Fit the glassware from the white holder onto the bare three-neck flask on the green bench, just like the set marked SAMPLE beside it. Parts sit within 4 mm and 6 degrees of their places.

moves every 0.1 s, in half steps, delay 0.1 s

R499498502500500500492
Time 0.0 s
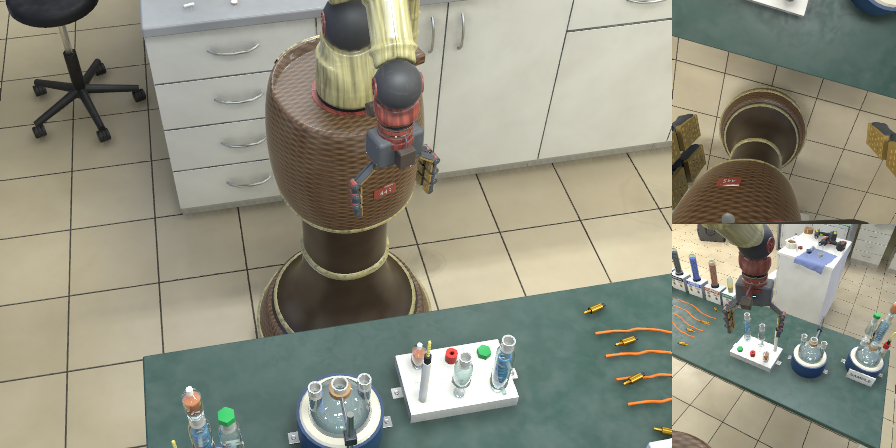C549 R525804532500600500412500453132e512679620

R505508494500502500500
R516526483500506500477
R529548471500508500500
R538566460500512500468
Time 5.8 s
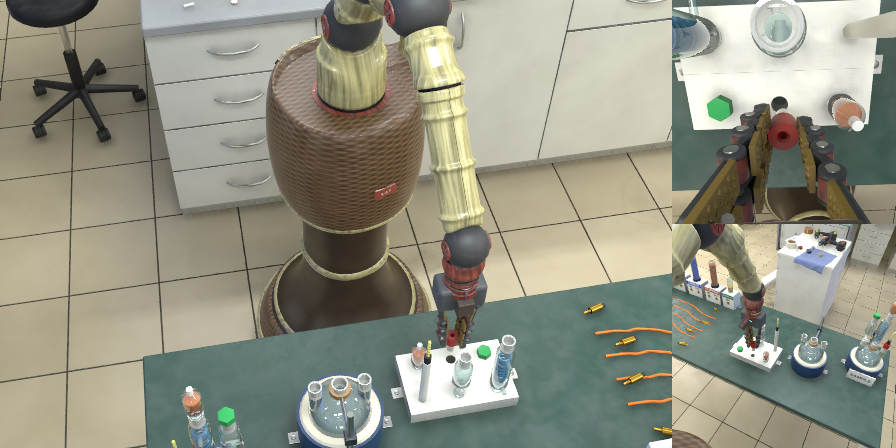C549 R555862496500600500402500482022e534719565

R425426465
R415436458
R411446457
R410448455
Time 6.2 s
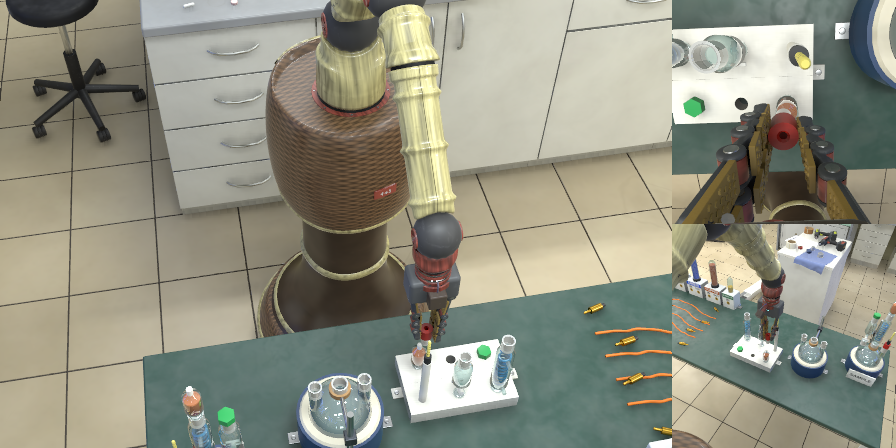C549 R539847488500600501402501482022e524711568

R410448455
R413450457
R412452455
R412454455
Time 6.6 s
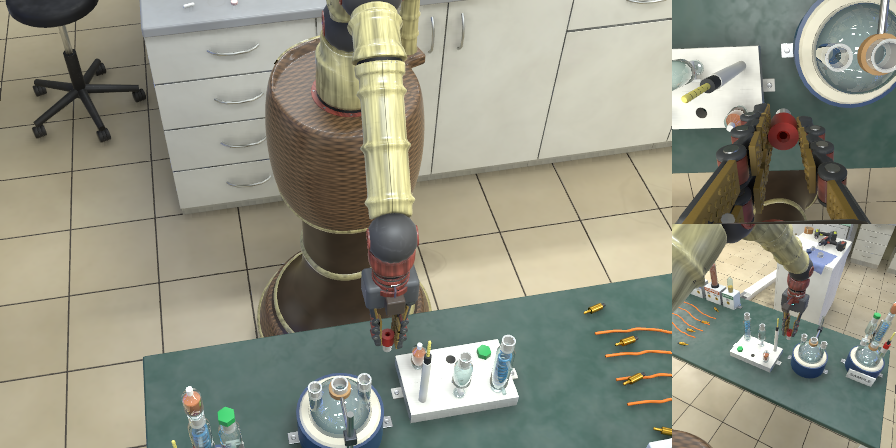C549 R520837478500600501402501482022e514710566

R411456453
R411464451
R412480448
R417498451
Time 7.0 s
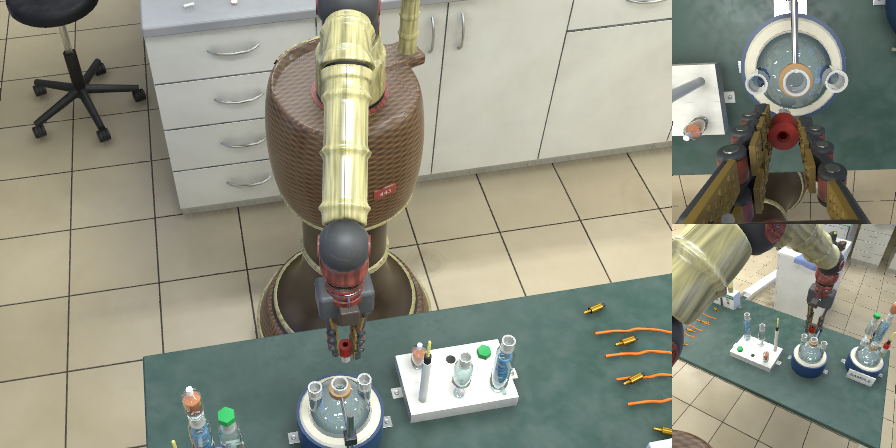C549 R500829467500600501402500482022e505713562

R440520465
R467530480
R488520495
R499502502
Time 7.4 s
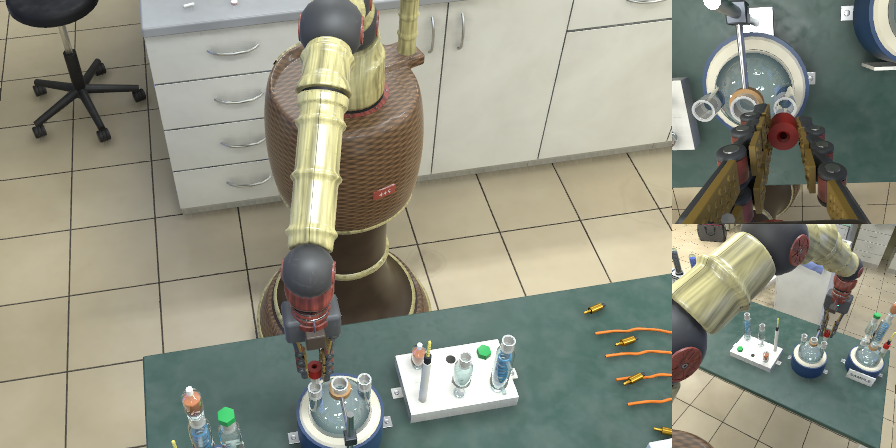C549 R489834459500600501402500482022e499721555

hold
hold
hold
hold
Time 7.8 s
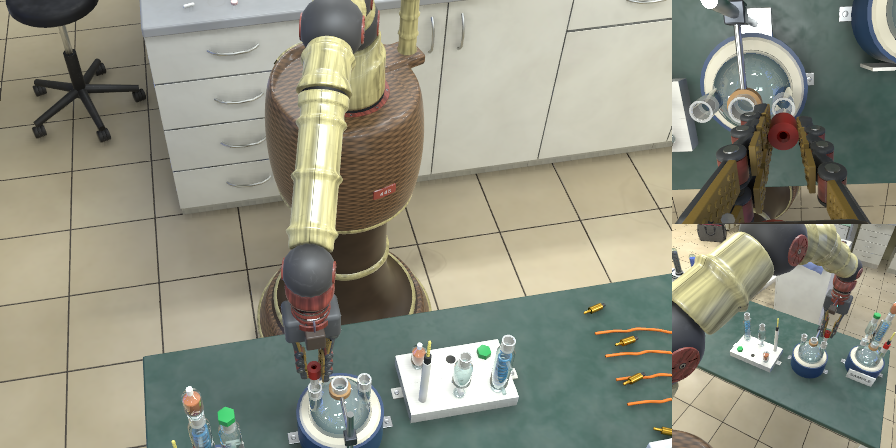C549 R489834459500600500402500482022e498721555

R503498503
hold
hold
hold
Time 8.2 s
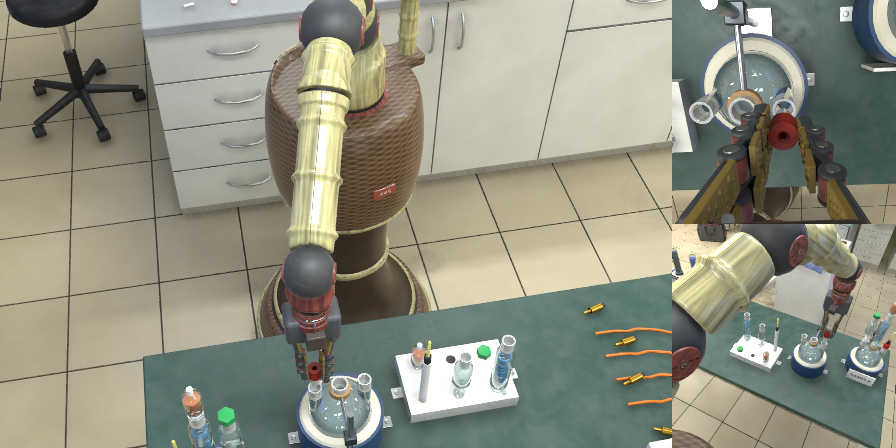C549 R489834459500600500402500482022e499722555

hold
R501506502
R501516502
R499522502
R499522502
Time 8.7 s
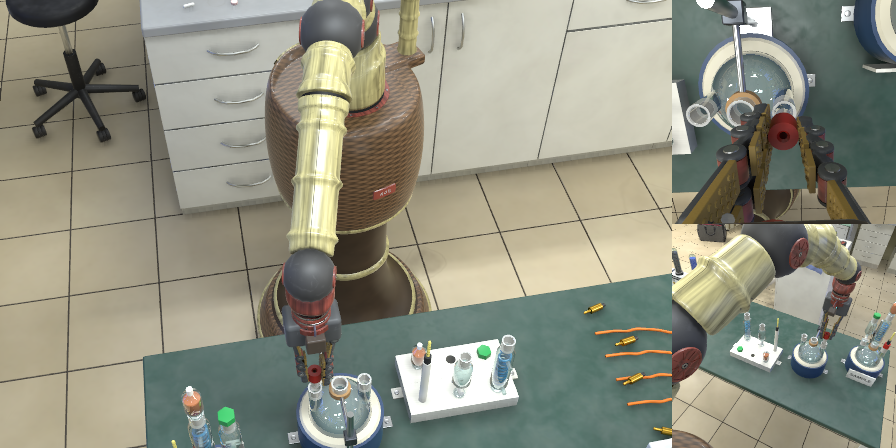C549 R489837459500600501402500482022e499723555

R501524504
R501524504
R501522504
R501518504
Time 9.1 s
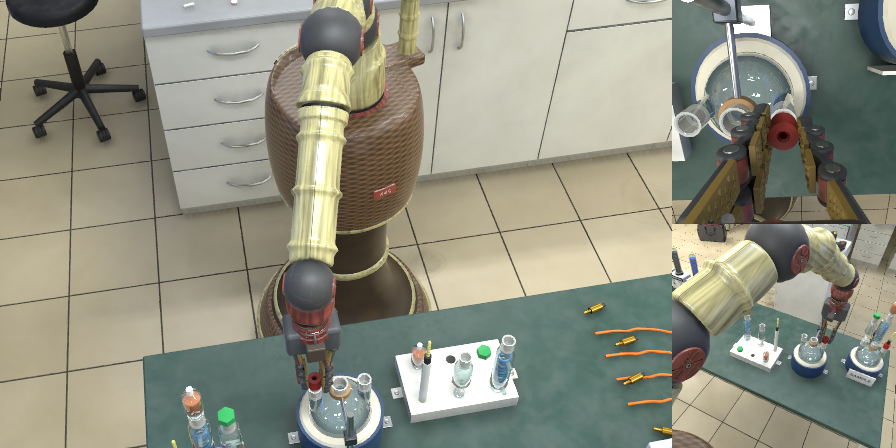C549 R489843459500600501402500482022e498726553

R501510504
hold
hold
R501500504
